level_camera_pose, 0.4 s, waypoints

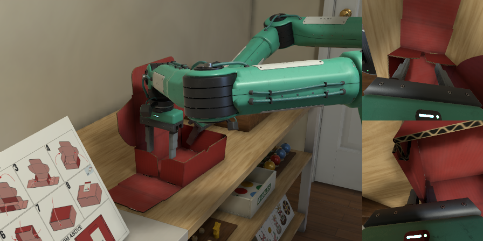R 48 626 1515, -40 88 26, -55 0 -84, 15. L -43 575 1310, 0 100 0, -83 0 56, 63. Base. Camera 664, 1 35 94, 100 -2 0
R512657629460588526445500416015 L489644577500600500417500556063 B500500500

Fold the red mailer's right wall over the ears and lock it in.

R512659629460588526445500416006 L489647577500600500417500556064
